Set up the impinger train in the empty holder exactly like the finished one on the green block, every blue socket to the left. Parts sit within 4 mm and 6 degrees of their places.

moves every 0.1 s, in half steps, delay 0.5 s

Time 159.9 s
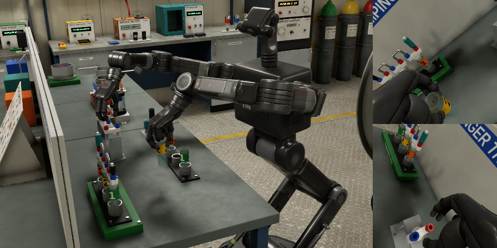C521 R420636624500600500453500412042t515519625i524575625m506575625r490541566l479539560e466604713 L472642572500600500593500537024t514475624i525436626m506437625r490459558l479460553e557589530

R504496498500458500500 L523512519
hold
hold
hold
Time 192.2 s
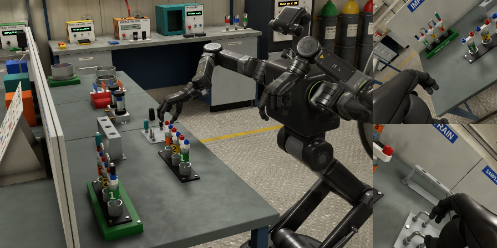C521 R472657668463592486414461467031t515524624i524569626m506570625r490540566l478539560e528606759 L564614557500600500593500537056t515489625i524418625m507418625r490460566l479461560e636600515

R500508500499500502500t500505500i500494500m500495500
R500518500
R500528500i500494500m500495500
R500526500t500504500i500493500m500495500
R500522500502500501500t500504500i500494500m500495500
R500514500i500493499m500495499
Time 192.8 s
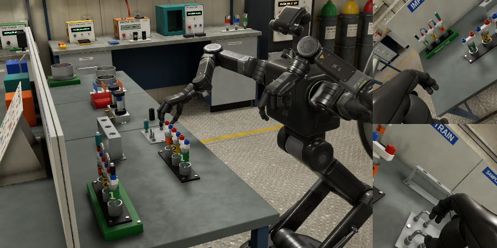C521 R472658668462591485415459466029t515524624i524568626m506569625r490540566l478539560e528607759 L564614557500600500593500537056t515489625i524418625m507418625r490460566l479461560e636600515

R500506500t500504500i500493499m500494499
Rt500504500i500494500m500495500
R500500500t500504500i500495500m500496500
Rt500499500i499500500m500496500
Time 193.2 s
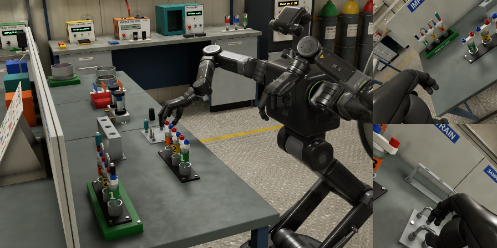C521 R472663668462591485415459466017t515529624i524561626m506563626r490540566l478539560e527608759 L564614557500600500593500537056t515489625i524418625m507418625r490460566l479461560e636600515

Rt500499500m500495500
hold
Rt500507498i499496499m500500499r500500499l501500499
Rr500500497l501500497
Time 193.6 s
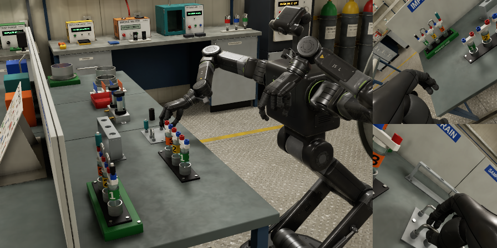C521 R472664668462591485415459466006t515534624i525554626m506556625r490540566l478539560e527609758 L564614557500600500593500537056t515489625i524418625m507418625r490460566l479461560e636600515

R500494500i500496499
R500486500t501505499r500500497
R500476500m500498499r500501497l500500498
R500468500
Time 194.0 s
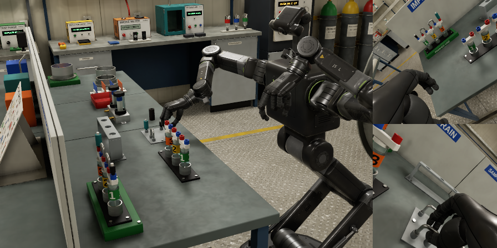C521 R472664668462591485415459466006t515532625i523554626m506552626r490540566l478539560e527609758 L564614557500600500593500537056t515489625i524418625m507418625r490460566l479461560e636600515

R500454500l500501498
R501438496e507478503
R503414486e502464494
R504400474e493452484
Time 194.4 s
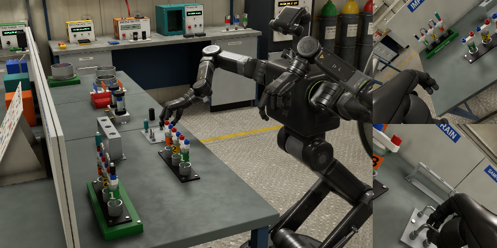C521 R472663667462591485415459466004t515535624i524553626m506555625r490540563l479539557e527609758 L564614557500600500593500537056t515489625i524418625m507418625r490460566l479461560e636600515

R509396456
R511398440
R516410422
R516424412e459428419
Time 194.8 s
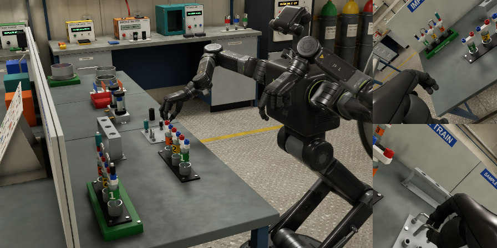C521 R472651667462591485415459466004t515535624i524552626m506554625r490541561l479540555e528604759 L564613557500600500593500537056t515489625i524418625m507418625r490460566l479461560e637599515

R521440399e459426404
R521452394e462434395
R523464387e463444386
R522472386e469454382
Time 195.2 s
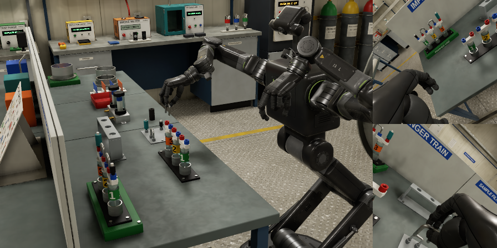C521 R475632656462591485415459466004t515535624i524552626m506554625r490541561l479540555e523594751 L564614557500600500593500537056t515489625i524418625m507418625r490460566l479461560e636599515

R523482387e476462381
R523490387e483470379
R524496385e490476378
R523500387e494488379
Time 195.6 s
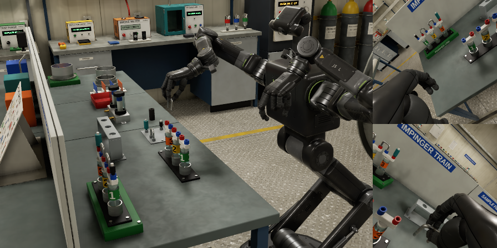C521 R478623639462591486415459466004t515535624i524552626m506554625r490541561l479540555e517583736 L564614557500600500593500537056t515489625i524418625m507418625r490460566l479461560e636600515

R523502389e501494384
R521506399e504502392
R517514420e505506416
R512516449e502510445
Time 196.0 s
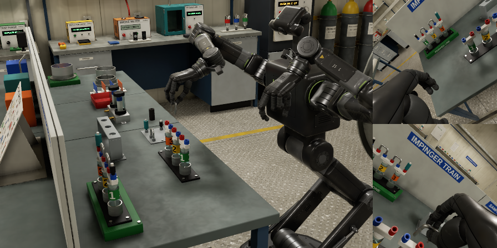C521 R483620616462591486415459466004t515535624i524552626m506554625r490541561l479540555e512575713 L564614557500600500593500537056t515489625i524418625m507418625r490460566l479461560e636600515

R504514478t502504500i499496499m500499500e502506473
Re499504491
hold
R501496503
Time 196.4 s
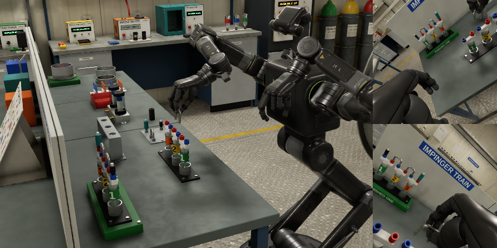C521 R487621593462591486415460466004t515535624i524552626m506554625r490541561l479540555e513574686 L564614557500600500593500537056t515489625i524418625m507418625r490460566l479461560e636599515

hold
R500500500500502496500
R497504501501506487500
R497506501503508482500
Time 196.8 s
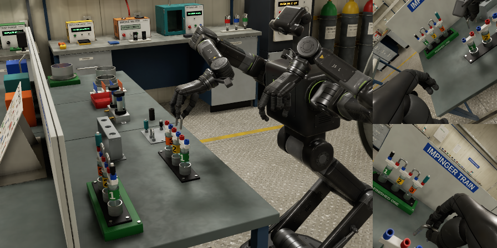C521 R488623590462591486415459466004t515534625i524552626m507555625r490541561l479540555e513575683 L564614557500600500593500537056t515489625i524418625m507418625r490460566l479461560e636599515

R495508502503510477500
R497512501503508482500
R499522502
R501526503501502498500
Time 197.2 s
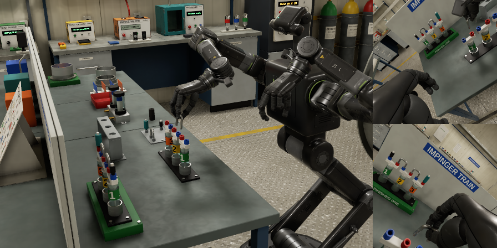C521 R488624590465593486413462467004t516534625i524552626m507555625r490541561l479540555e512575682 L564614557500600500593500537056t515489625i524418625m507418625r490460566l479461560e636599515

R500526504
R500520504e500504496
R501516503e499504497
R501512503e499504497
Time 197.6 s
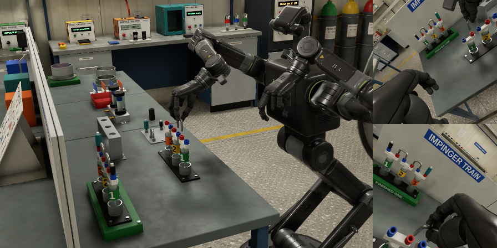C521 R487627590475596490408473471004t516534625i524552626m507555625r490541561l479540555e512577681 L564614557500600500593500537056t515489625i524418625m507418625r490460566l479461560e636599515

R499508502e499504497
R499506502e500500500
hold
hold
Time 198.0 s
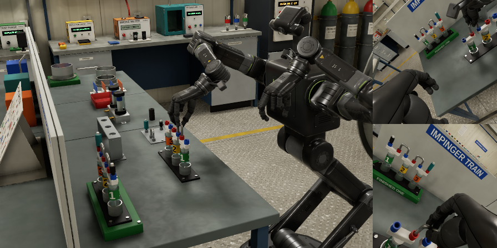C521 R487632590475596490408473472004t516534625i524552626m507555625r490541561l479540555e511579680 L564614557500600500593500537056t515489625i524418625m507418625r490460566l479461560e636599515

hold
hold
R501498503
R503498503
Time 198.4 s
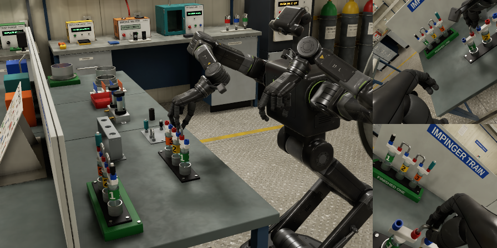C521 R487633590475596490408473472004t516534625i524552626m507555625r490541561l479540555e511580680 L564614557500600500593500537056t515489625i524418625m507418625r490460566l479461560e636599515

hold
hold
hold
R501496503i499498499
Rt500501500i500499500m500499500
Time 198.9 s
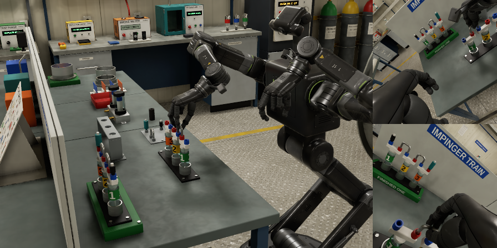C521 R487633590475596490408473472004t516534625i524552626m507555625r490541561l479540555e511579680 L564614557500600500593500537056t515489625i524418625m507418625r490460566l479461560e636599515

R501496503t500499500i500501500m500501500
Rt500498500i500501500m500502500
Rt500498500i500502500m500503500
R501496503t500498500i500503500m500503500
